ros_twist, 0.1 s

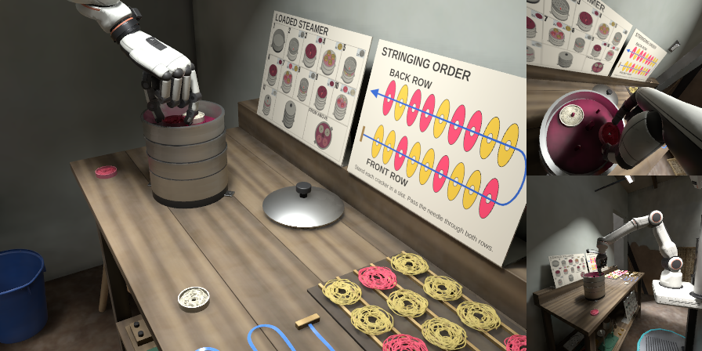R 658 51 218, 0 0 -100, 53 -85 0, 30, tips 21 32 176, 22 102 178, 9 64 89, -14 60 80, -31 59 73. Base. Camera 97 -898 613, 59 67 -45, 75 -66 -1

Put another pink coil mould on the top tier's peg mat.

twist: {linear: {x: 0.001, y: 0.001, z: -0.021}, angular: {x: 0.00, y: 0.00, z: 0.00}}
gripper: {position: 0.015}
thumb: {thumb_x: 0.000, thumb_y: 0.000, thumb_z: 0.000}
index: {index_x: 0.000, index_y: 0.000, index_z: 0.000}
middle: {middle_x: 0.000, middle_y: 0.000, middle_z: 0.000}
ring: {ring_x: 0.000, ring_y: 0.000, ring_z: 0.000}
little: {little_x: 0.000, little_y: 0.000, little_z: 0.000}
cmd_vel: {linear: {x: 0.000, y: 0.000}, angular: {z: 0.00}}
